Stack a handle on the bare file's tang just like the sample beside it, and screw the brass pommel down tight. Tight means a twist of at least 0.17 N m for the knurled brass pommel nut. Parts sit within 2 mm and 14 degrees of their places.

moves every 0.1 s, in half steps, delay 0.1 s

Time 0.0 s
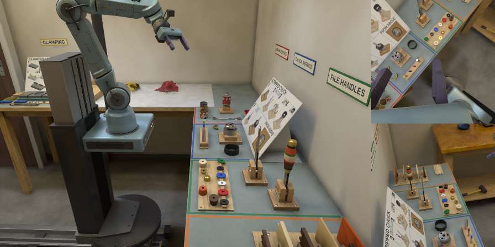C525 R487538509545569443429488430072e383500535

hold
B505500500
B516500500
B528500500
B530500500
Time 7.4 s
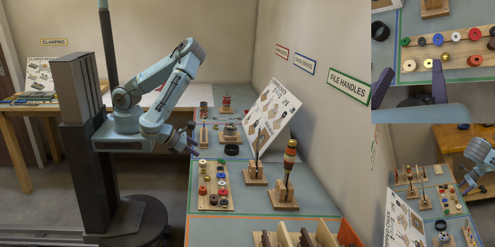C525 R508626451580559500500500400061e503542501

R492558510501500502487
R493552507
R495534506
R497516502
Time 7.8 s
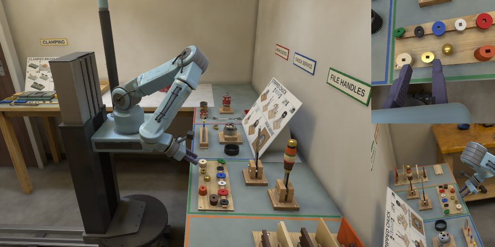C525 R507636452580560500500500400035e506550496

hold
hold
hold
R507508500
R517516500
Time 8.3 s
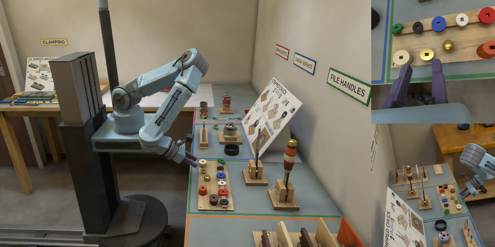C525 R506638453580560500499500400035e506551495

R527526501
R532534500500502500500
R530534498
R526526502
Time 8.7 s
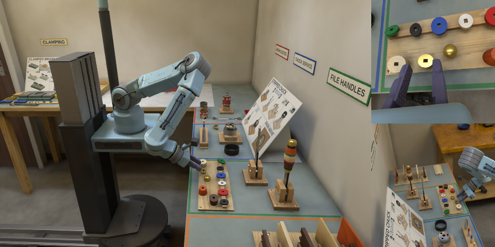C525 R511644453580560499499500400035e508555496

R514516502e512518506
R508508501499500498488
R503504500
R500502503
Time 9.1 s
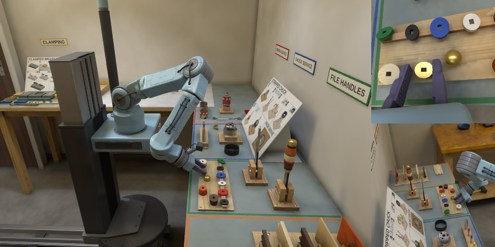C525 R515648453580560499499500400034e511559497

hold
R500500500
R500500500500500500494
hold
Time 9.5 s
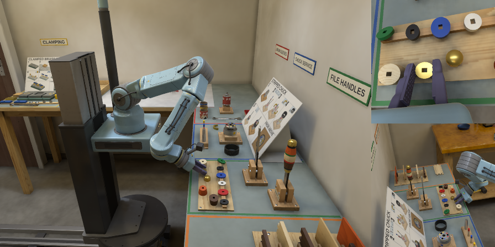C525 R515648453580559499499500400027e511559497

R500500500
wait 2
R500488500
R502474499
R512454496
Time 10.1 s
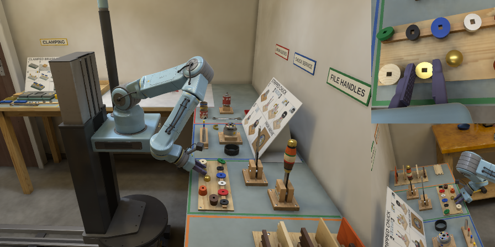C525 R515647453580559499499500400027e511558497

R525434490
R541418486500496500500
R553412482
R561410479500496500500e492454547
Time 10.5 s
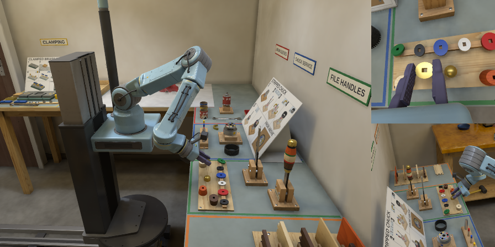C525 R522631451580559500500500400027e508545506

R563410478500496500500
R564408477500496500500
R566408479500496500500
R565412481499496498500
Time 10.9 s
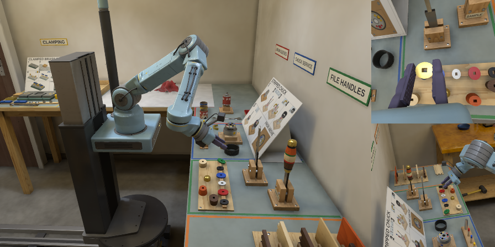C525 R534614446580560503503501400027e506539512

R562418481499496498500
R561432487e497492509
R555450491500498500500
R542472497500498500500
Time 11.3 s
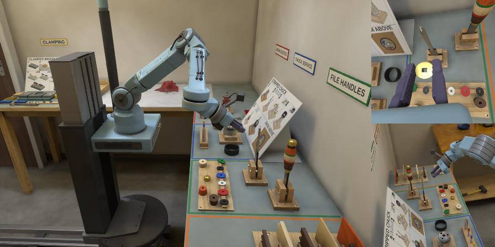C525 R547596443580559505506500400027e504534515

R523486498
R513496501
hold
hold
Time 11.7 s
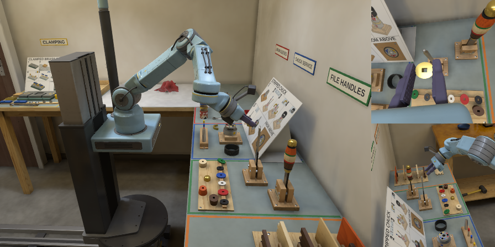C525 R554592442580560506507500400027e504535516

hold
R508500501
R521500502
R534500503
R541502503499498498500
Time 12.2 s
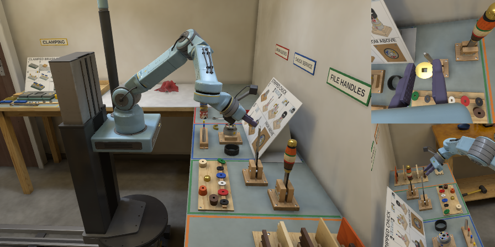C525 R556592443580559506507501400027e505536516

R534504503
R521508502
R508512501
R501518502
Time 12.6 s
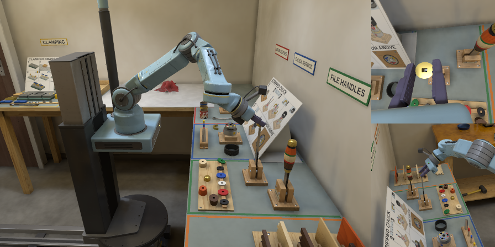C525 R563593443581559506507500400027e507538516

R498526501
R500534500
R500548500
R500558500e520532494
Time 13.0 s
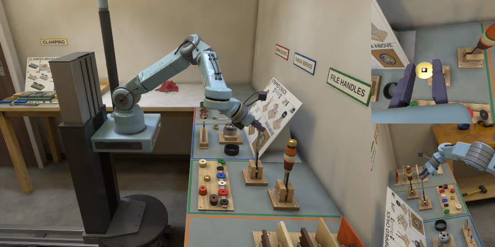C525 R563599443581559506507500400027e509541516

R500564500e521538492
R500562500e519536492
R498556501
R500546500
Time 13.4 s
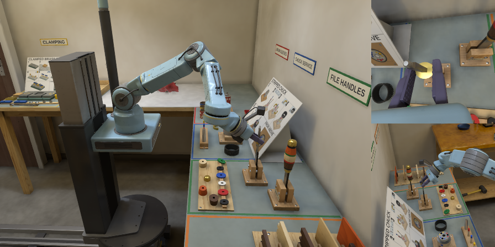C525 R563612443581559506507500400027e513548514

R500530500
R500514500
hold
hold
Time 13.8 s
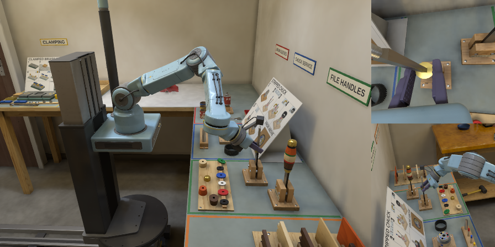C525 R563619443581559506507500400027e514552513

R500502500500500500512
hold
hold
R500500500
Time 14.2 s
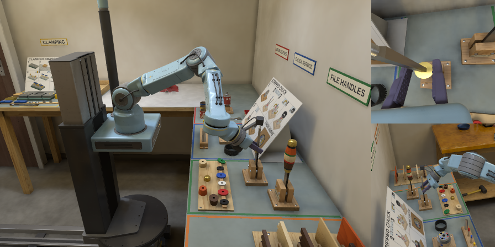C525 R563619443581559506507500400039e514552513

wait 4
R493500497
R483498497
R466498500500506500500
R449500504500516500500
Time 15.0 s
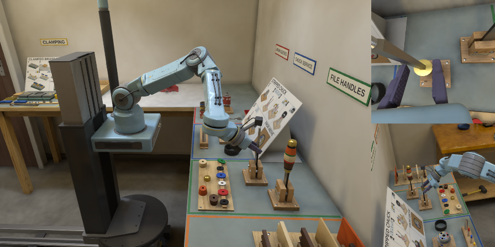C525 R561619443581559505507500400039e513551512

R442508518500532500500
R440518532500548500500
R440524544499560498500e516492601
R442526546499566498500e521504617
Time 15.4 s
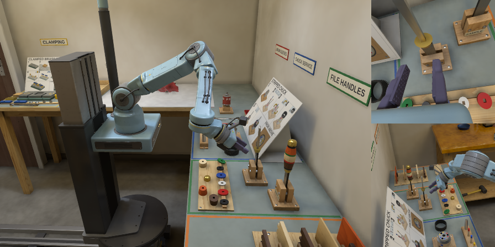C525 R550621447580559488485500401039e514547521

R442528550500568500500
R439530552500572500500
R439530552497572500500
R441530551497570500497
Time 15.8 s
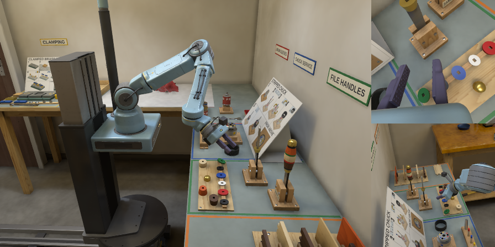C525 R536627457564559451439501421039e517549547

R448532541499564498500
R458534527499558498500
R476530512500542500500
R492522503500526500500
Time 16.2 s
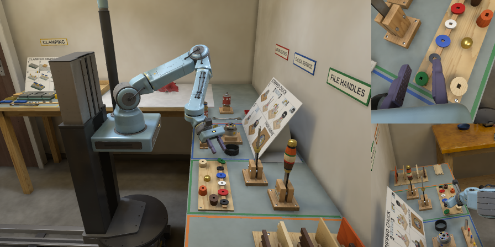C525 R525634466534558426409501458036e517558570

R500512497500512500500
R502504499
hold
hold
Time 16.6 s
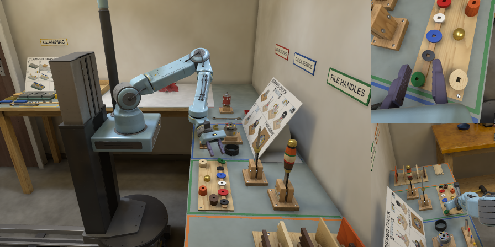C525 R524637466525558423405500469036e517561572

R501508494
R502520486
R506532477
R507540471500502500500
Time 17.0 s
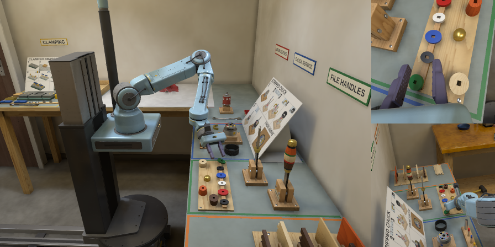C525 R524640464525558423405500469036e519563571

R507536471
R507526475
R507516485
R505508494500500500486
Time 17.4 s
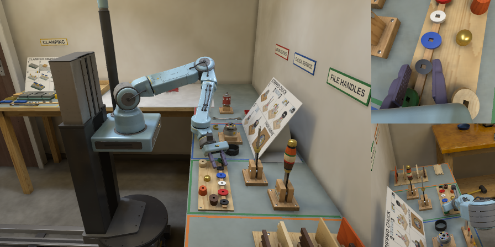C525 R526647458524558422405500470036e523571565

R504502499
hold
hold
R502490499500498500500
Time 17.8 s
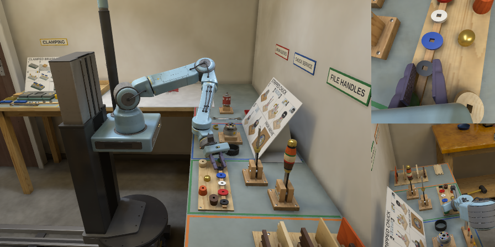C525 R526647458524558422405500470027e523572564

R503478498500494500493
R510460490500484500504
R519444485500472500500
R528432478500458500500
